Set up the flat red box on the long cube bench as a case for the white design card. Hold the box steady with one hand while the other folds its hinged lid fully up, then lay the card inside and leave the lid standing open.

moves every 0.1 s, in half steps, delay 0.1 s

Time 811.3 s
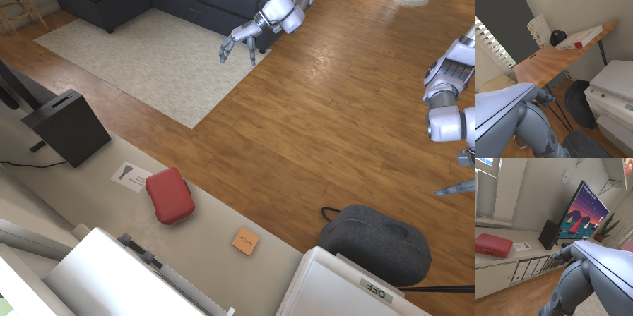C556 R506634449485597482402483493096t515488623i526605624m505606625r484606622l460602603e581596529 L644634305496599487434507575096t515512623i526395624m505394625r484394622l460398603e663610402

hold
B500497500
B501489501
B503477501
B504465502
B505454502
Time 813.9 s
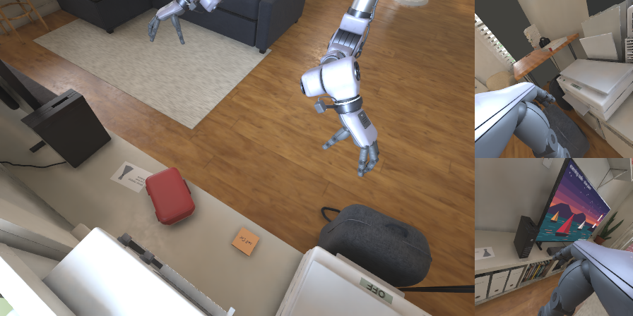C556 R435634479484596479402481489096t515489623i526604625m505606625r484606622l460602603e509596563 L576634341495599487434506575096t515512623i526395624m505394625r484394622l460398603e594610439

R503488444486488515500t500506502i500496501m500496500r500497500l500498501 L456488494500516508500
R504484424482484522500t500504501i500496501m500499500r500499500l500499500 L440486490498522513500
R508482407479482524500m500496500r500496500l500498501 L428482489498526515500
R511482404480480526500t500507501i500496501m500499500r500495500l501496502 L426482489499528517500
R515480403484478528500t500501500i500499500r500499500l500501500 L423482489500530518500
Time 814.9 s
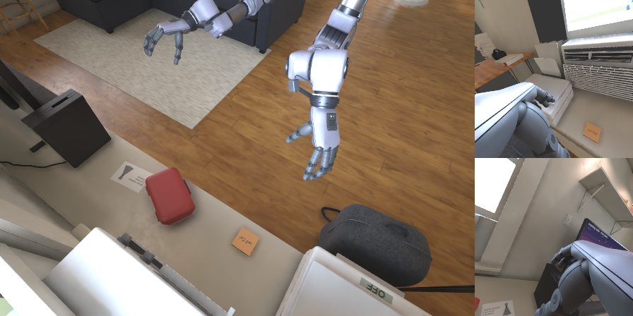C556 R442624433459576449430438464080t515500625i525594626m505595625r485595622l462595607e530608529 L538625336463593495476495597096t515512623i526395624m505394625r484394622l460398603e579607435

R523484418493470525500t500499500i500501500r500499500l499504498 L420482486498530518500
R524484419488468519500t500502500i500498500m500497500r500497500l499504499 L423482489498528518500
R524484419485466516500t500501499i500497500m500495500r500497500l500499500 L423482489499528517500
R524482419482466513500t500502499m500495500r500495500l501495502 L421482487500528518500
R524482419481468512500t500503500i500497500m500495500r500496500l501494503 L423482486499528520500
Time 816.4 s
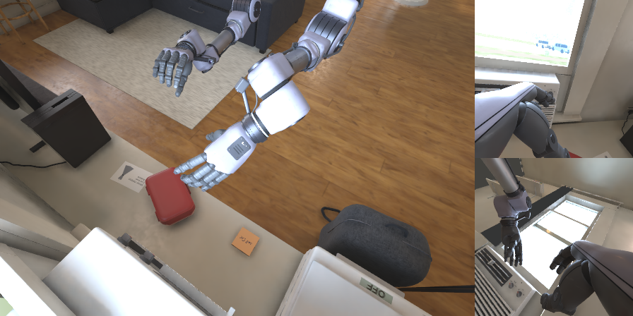C556 R464609378483543411509411455039t516524623i523577625m505579625r486581622l465582609e512610496 L477611327436569533549505587096t515512623i526395624m505394625r484394622l460398603e560582404

R519490470499482517500i500503500 L468494491500512508500
R509496486t500496500 L486500496
R503500497500496503500 L497500500
hold
hold
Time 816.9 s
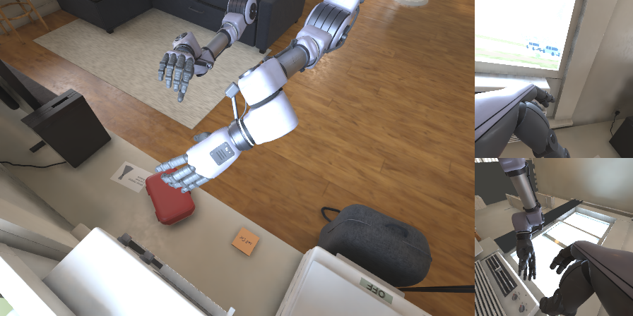C556 R467607374487541410520412457052t515514624i524580625m505580625r486581622l465581609e509610493 L472609326435567536553507584096t515512623i526395624m505394625r484394622l460398603e558577400

hold
R499500499
hold
R500500500 Lr501508501l500501501
Lr503538496l504520506
Lr505562470l511551497
Lr504552450l512561470
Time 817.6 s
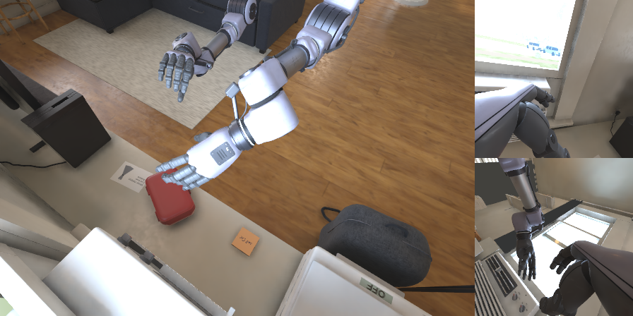C556 R467607374487541410520412457052t515514624i524580625m505580625r486581622l465581609e509610493 L472610326435567536553507584096t515512623i526395624m505394625r488448604l469437606e558577400

Lr501526455l507539452
Lr500504474l502513464
Lr500500491
Lr500499496l500500495
R500502500 L500502500r500500498l500499497
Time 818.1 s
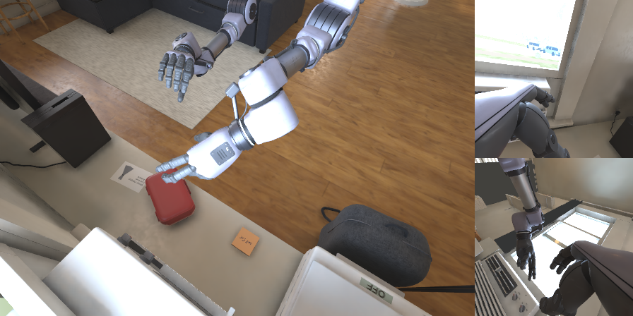C556 R467607374487541410520412457052t515514624i524580625m505580625r486581622l465581609e509610493 L472610326435567536553507584096t515512623i526395624m505394625r489460567l473463562e558577400

R500506500e499506499 L500506500e499504499
R500514500e499514499 L500512500e499512499
R500520500e499522499 L500520500e499520499
R500526500e500528500 L500526500e499528499
R500532500e500534500 L500532500e499534499
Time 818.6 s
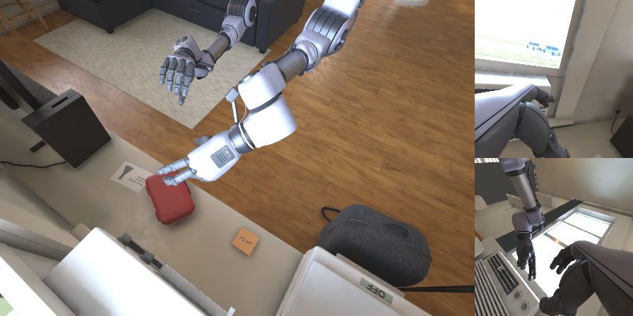C556 R466612374487541410520412457052t515514624i524580625m505580625r486581622l465581609e509613492 L472615326435567536553507584096t515512623i526395624m505394625r489460566l473462560e558581400

R500540500e500540500 L500540500e500540500
R500546500e500542500 L500546500e499540499
R500552500e500542500 L500552500e500540497
R500550500e500542500 L500550500e500540497
R500542500e500540500 L500542500e500540500
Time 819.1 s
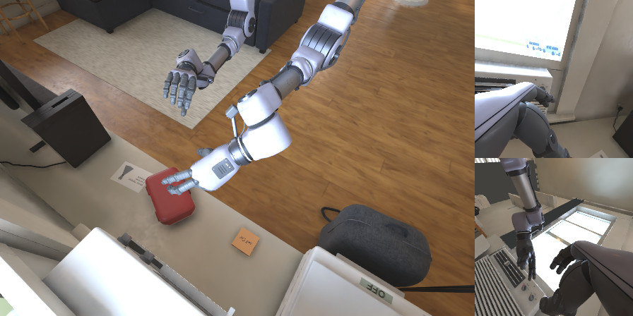C556 R466624374487541410520412457052t515514624i524580625m505580625r486581622l465581609e509624492 L472626326435567536554507584096t515512623i526395624m505394625r489460566l473462560e558591400

R500542500e500542500 L500542500e500540500
R500542500e500542500 L500542500e500542500
R500540500e500544500 L500540500e500542500
R500540500e500544500 L500540500e500542500
R500542500e500544500 L500542500e500542500
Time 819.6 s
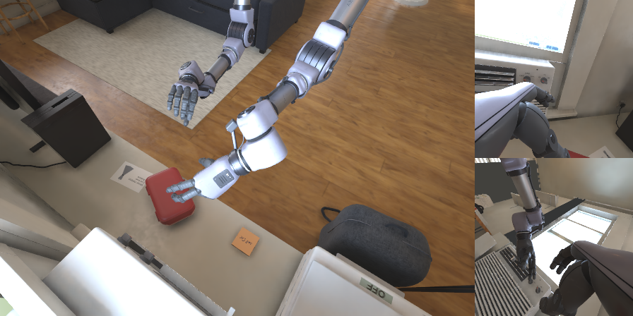C556 R466636374487541410520412457052t515514624i524580625m505580625r486581622l465581609e509635492 L472638326435567536553507584096t515512623i526395624m505394625r489460566l473462560e558602400

R500542500e500542500 L500542500e500542500
R500542500e500542500 L500544500e500540500
R500542500e500542500 L500544500e500542500
R500540500e500542500 L500540500e500540500
R500540500e500542500 L500540500e500542500
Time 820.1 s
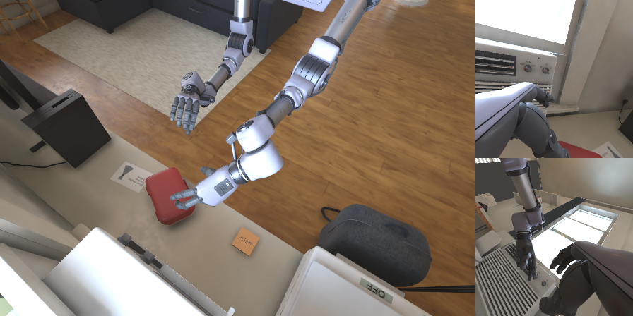C556 R466646374487541410520412457052t515514624i524580625m505580625r486581622l465581609e509646492 L472648326435567536553507584096t515512623i526395624m505394625r489460566l473462560e558613400

R500540500e500542500 L500538500e500540500
R500542500e500542500 L500540500e500542500
R500542500e500542500 L500542500e500542500
R500540500e500542500 L500540500e500540500
R500544500e500542500 L500544500e500540500
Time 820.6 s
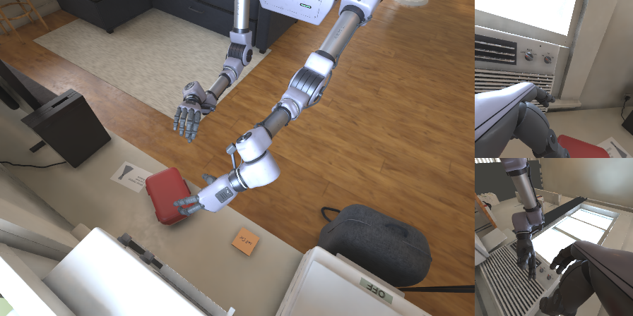C556 R466657374487541410520412457052t515514624i524580625m505580625r486581622l465581609e509657492 L472660326435567536553507584096t515512623i526395624m505394625r489460566l473462560e558624400

R500544500e500542500 L500542500e500540500
R500542500e500542500 L500542500e500542500
R500540500e500544500 L500540500e500542500
R500542500e500542500 L500542500e500542500
R500542500e500542500 L500542500e500542500
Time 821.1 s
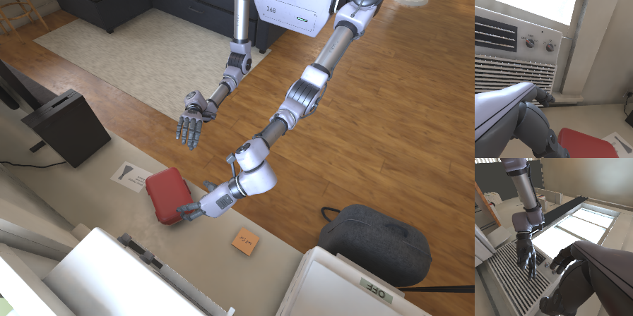C556 R466667374487541410520412457052t515514624i524580625m505580625r486581622l465581609e509668492 L472670326435567536553507584096t515512623i526395624m505394625r489460566l473462560e558635400

R500540500e500544500 L500542500e500542500
R500538500e500542500 L500540500e500542500
R500542500e500542500 L500542500e500542500
R500544500e500542500 L500542500e500542500
R500544500e500542500 L500544500e500542500
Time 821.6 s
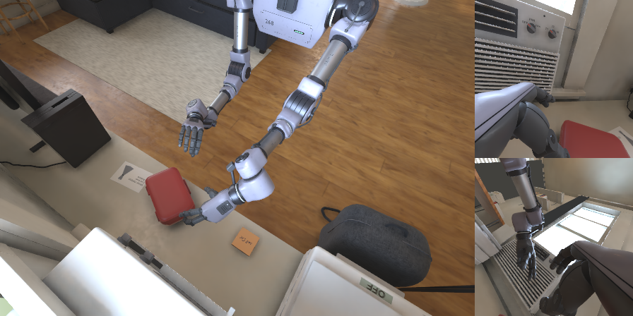C556 R466679374487541410520412457052t515514624i524580625m505580625r486581622l465581609e509679492 L472681326435567536553507584096t515512623i526395624m505394625r489460566l473462560e558646400

R500540500e500542500 L500540500e500542500
R500542500e500542500 L500542500e500542500
R500542500e500542500 L500542500e500542500
R500540500e500542500 L500542500e500540500
R500540500e500542500 L500540500e500542500
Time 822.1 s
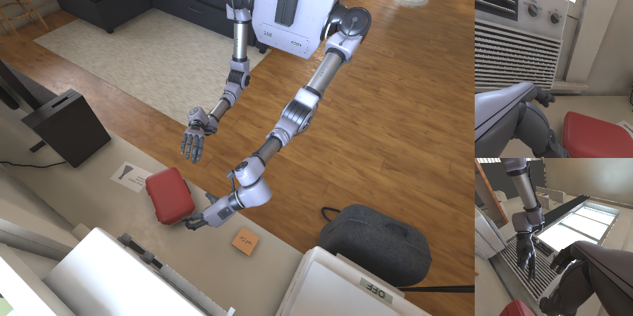C556 R467691374487541410520412457052t515514624i524580625m505580625r486581622l465581609e509690492 L472693326435567536553507584096t515512623i526395624m505394625r489460566l473462560e558657400

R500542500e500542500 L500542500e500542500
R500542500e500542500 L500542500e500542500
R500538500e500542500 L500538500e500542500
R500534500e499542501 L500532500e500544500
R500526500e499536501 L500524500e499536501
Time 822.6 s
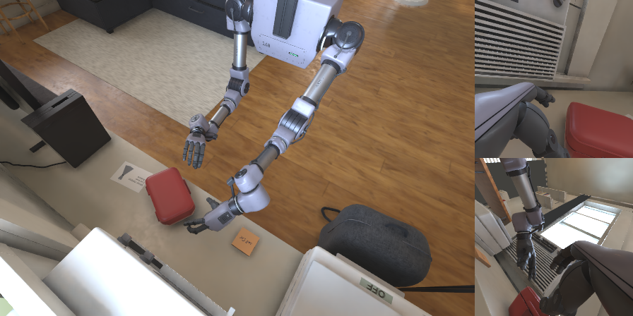C556 R467700374487541410520412457052t515514624i524580625m505580625r486581622l465581609e509701492 L472702326435567536553507584096t515512623i526395624m505394625r489460566l473462560e558669400

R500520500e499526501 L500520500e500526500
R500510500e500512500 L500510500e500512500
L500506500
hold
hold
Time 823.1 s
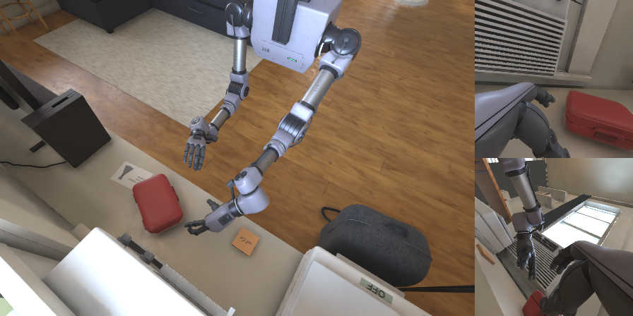C556 R467702374487541410520412457052t515514624i524580625m505580625r486581622l465581609e509705492 L472705326435567536553507584096t515512623i526395624m505394625r489460566l473462560e558672400

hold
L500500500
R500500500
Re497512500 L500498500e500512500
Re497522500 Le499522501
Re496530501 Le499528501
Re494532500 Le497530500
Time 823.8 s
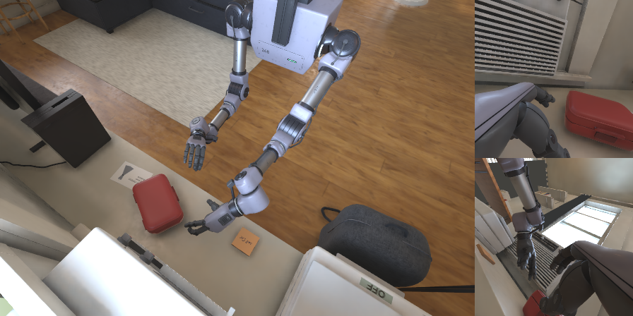C556 R467702374487541410520412457052t515514624i524580625m505580625r486581622l465581609e509708493 L472705326435567536553507584096t515512623i526395624m505394625r489460566l473462560e558676400

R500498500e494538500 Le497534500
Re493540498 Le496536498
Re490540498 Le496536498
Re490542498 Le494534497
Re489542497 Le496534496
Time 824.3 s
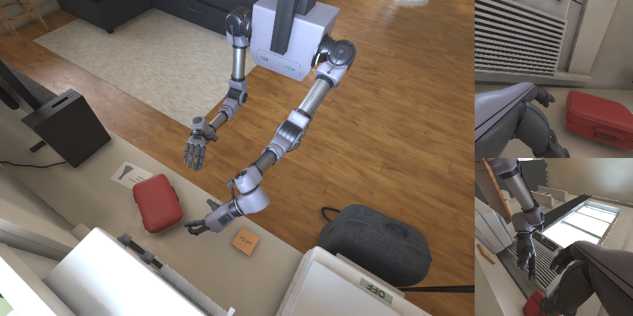C556 R467702374486541410520412457052t515514624i524580625m505580625r486581622l465581609e507718492 L472705326435567536553507584096t515512623i526395624m505394625r489460566l473462560e557685400

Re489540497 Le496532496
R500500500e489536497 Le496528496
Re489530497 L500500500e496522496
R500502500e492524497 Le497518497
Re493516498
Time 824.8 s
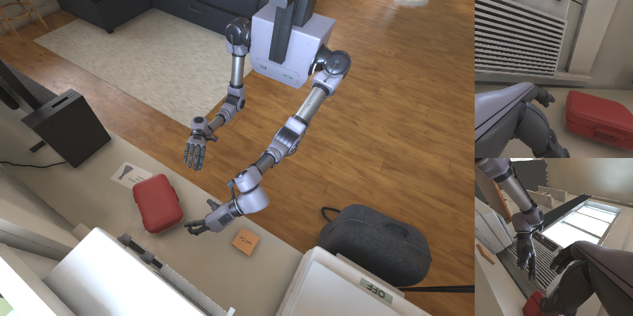C556 R467702374486541410520412457052t515514624i524580625m505580625r486581622l465581609e505727491 L472705326435567536553507584096t515512623i526395624m505394625r489460566l473462560e556692399

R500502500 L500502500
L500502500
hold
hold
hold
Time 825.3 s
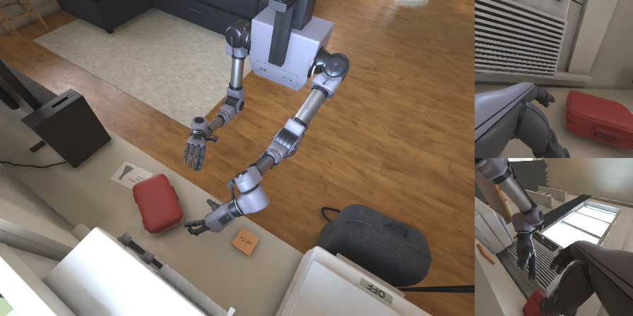C556 R467702374487541410520412457052t515514624i524580625m505580625r486581622l465581609e504728491 L472705326435567536553507584096t515512623i526395624m505394625r489460566l473462560e556693399

R493502493 L489506497500498500500
R484506482497500500500 L476510495500494500500t500498501i500501501m500502500
R472510469497498500500 L454516488500490500500t500496501l500500499
R462514458497498500500 L439524483500486500500t500489503i500506502m500506501r500500498l500500498
R456516454496500501500 L437532487500486500500t500499500i500502500m500502500r500500501l500500499
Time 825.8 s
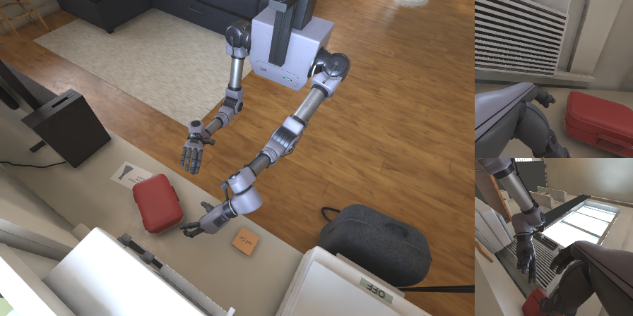C556 R460705367488539409520411459052t515514624i524580625m505580625r486581622l465581609e500726486 L462709323432567531547506588092t515506625i525399626m505398626r489460565l473462559e551688399

R457518452496500501500 L448538496499490499500t500499500i500503500m500504500r500500501l500500501
R461518454496500501500 L462540505499494499500t500499499i500501499m500504499r500500501l500500501
R464516457 L471534510t500496500i500499499m500504500
R469514466497500500500 L478526509i500497498m500505500
R479508476 L483518508i500496498
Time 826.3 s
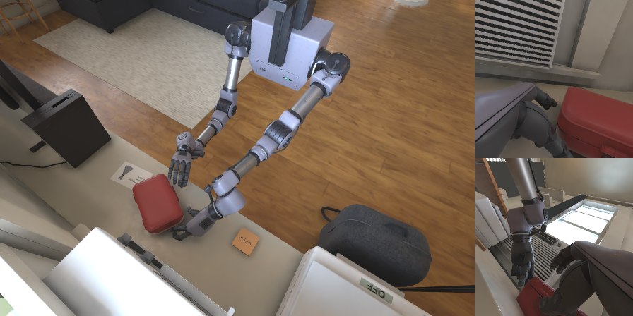C556 R451709356488535407521410463052t515514624i524580625m505580625r486581622l465581609e493721475 L454717325432567529544506590083t515503626i525405627m505404625r489460566l473462560e545679398

R489504488 L490510504i501491497
L497504503t500500499
Lt500494501i501496499m500504500r500500499l500500499
Lt500480501i500506501m500510499r500500497l500500498
Lt500500499i500498499m500499500r500500501l500500501
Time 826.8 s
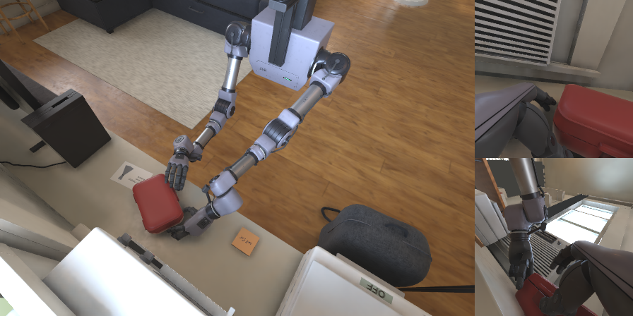C556 R450709355488535407521410463052t515514624i524580625m505580625r486581622l465581609e492720473 L453718325432567529544506590074t515496626i525404627m505410625r489460565l473462559e545678398

Lt500506499i500497498r500500501l500500501
Lt500507499i500497498m500497501
R499502499 Li500502498
R496502496 Lt500496500m500505500
R495500494 Lt500496500m500504500
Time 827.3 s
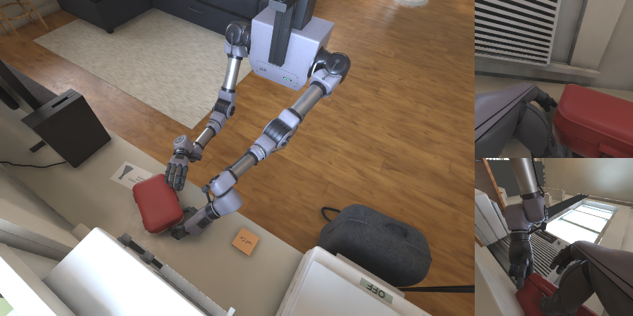C556 R450709355488535407521410463052t515514624i524580625m505580625r486581622l465581609e491719473 L453718325432567529544506590074t515498625i525409627m505409626r489460566l473462560e545678398

R495500491 Lt500496500i500503499m500505500
R493500490 Lt500496500m500504500
R493500493 Lt500497500i500504500
R496502496 Li500504500
R497502497 Lt500498500i500501500m500502500r500500499l500500499
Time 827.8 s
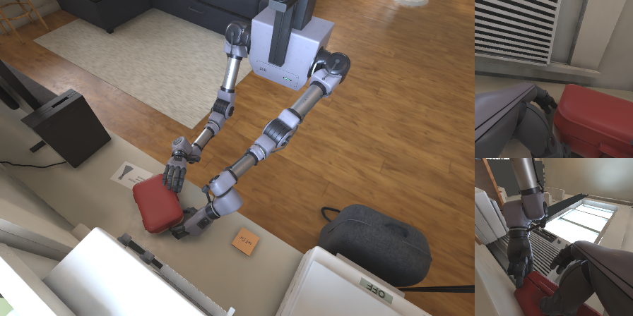C556 R448709353488535407521410463052t515514624i524580625m505580625r486581622l465581609e490718471 L453718325432567529544506590064t515493625i524413626m505414626r489460566l473462560e545678398

R499500499 Lt500498500r500500498l500500498
Lt500501500m500501500r500500501l500500501
Lt499500500i500502500m500499500r500500501l500500501
hold
R500496500 Lt500498500m500501500
R496488498 Li500500499
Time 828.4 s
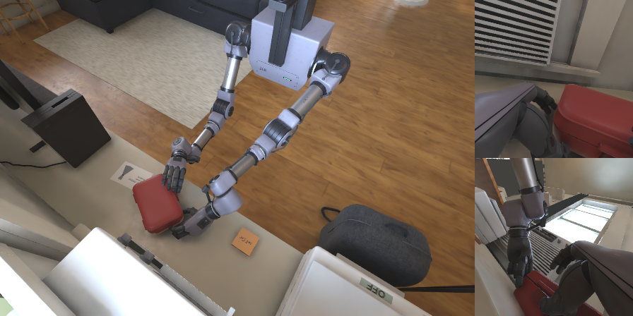C556 R448709352488536407521410463052t515514624i524580625m505580625r486581622l465581609e490718471 L453718325432567529544506590061t515491625i524415626m505415626r489460566l473462560e545678398

R494478497 Lt500497500i500500499m500502500r500500498l500500498
R494468497 Lt500501500r500499500l500501500
R494458497 Lt500499500i500502501r500500501l500500501
R492452497 Lt500500499r500500501l500500501
R490452495 Lt500499500
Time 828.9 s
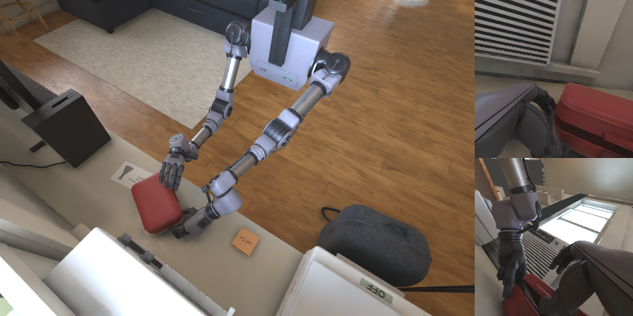C556 R447700352488536407521410463053t515513624i524580625m505580625r486581622l465581609e487716470 L453718325432567529544506590058t515490624i524416626m505417626r489460566l473463560e545678398

R489460494
R493472495 L501498499493500504500
L506494495484500509500
L507494499475502514500
L504492504471502518500
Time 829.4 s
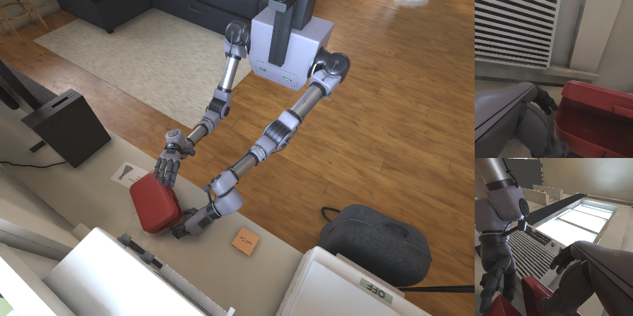C556 R445694351488536407521410463053t515513624i524580625m505580625r486581622l465581609e485715468 L453717324428566522544518588057t515489625i524417626m505417626r489460566l473463560e546684401

R500500500 L500492508472506517500t500501500
L494494508481512509500
R494492497 L490498504496514498500
R490482492503502500500 L490504498513512488500
R481466488506504500500 L493506498519508485500
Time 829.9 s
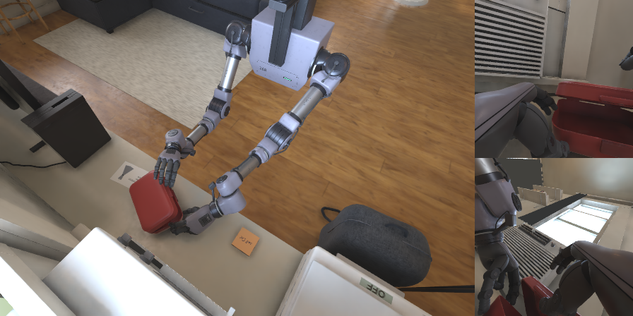C556 R444692350487537408521410461053t515513624i524580625m505580625r486581622l465581609e484714468 L452716325428566524551526582059t515490625i524416626m505417626r489460566l473463560e547684399

R470452481507506499500 L497506500513502491500
R460446477507506499500 Li500502500
R453450475507508499500
R448456472507508499500 Li500503499
R446462468509506498500
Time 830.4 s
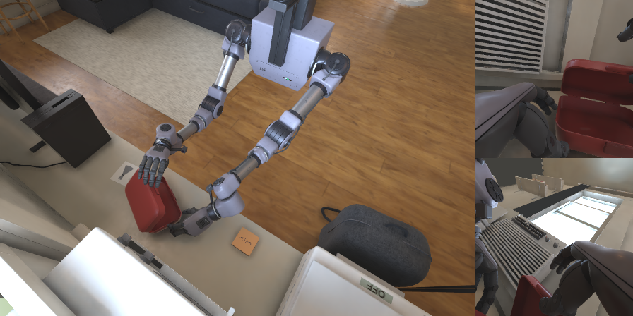C556 R432679343482543411517413454053t515513624i524580625m505580625r486581622l465581609e474705461 L452717326430566527552522583058t515490625i524417625m505417626r489460566l473463560e546680397

R444468465509506498500
R437474463507508499500
R437484463507508499500 Li500499501
R438488464509508498500
R446494468509508498500
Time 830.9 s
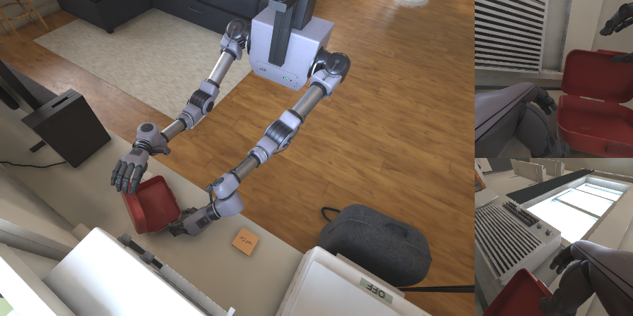C556 R416674333478550416512416447052t515513624i524580625m505580625r486581622l465581609e465688452 L452717326430566526552522583058t515490625i524417626m505417626r489460566l473463560e546679397

R459498475507506499500
R475502485
hold
R499502499501502501500
hold
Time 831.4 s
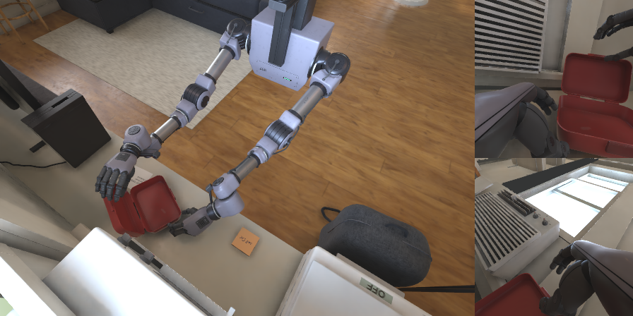C556 R412674331476552418511417445052t515513624i524580625m505580625r486581622l465581609e462678448 L452717326430566526552522583058t515490625i524417626m505417626r489460566l473463560e546679397

hold
R508500512 L501492499t500503500i500496500m500496500
R518500526 L503484497t500502500i500498500m500498500
R534502553 L511478498t500505500i500495500m500495500
R544502573 L523474496t500502500i500498500m500498500
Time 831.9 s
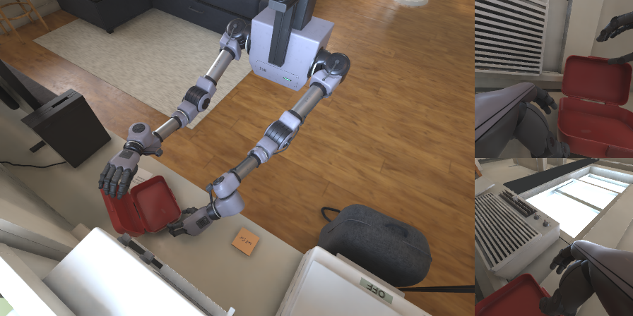C556 R415674336475552418511418445052t515513624i524580625m505580625r486581622l465581609e463688453 L453714325430566526552522583064t515493625i524414626m505414626r489460566l473463560e547681398

R544512590499500499500 L547460492t500505500i500496500m500495500
R532522598499502496500t500498500i500502500m500502500r500501500l500502500 L568446492503496500500t500502500i500498500m500498500
R504538591499506490500t500497500i500503500m500503500r500503500l499503500 L586454509504488502500t500505500i500495500m500495500
R476554584499510487500t500498500i500501500m500501500r500501500l500502500 L599464526507482502500t500502500i500498500m500498500
R454564577499512484500t500496500i500504500m500504500r500504500l499504500 L607472538507478502500t500504500i500497500m500496500
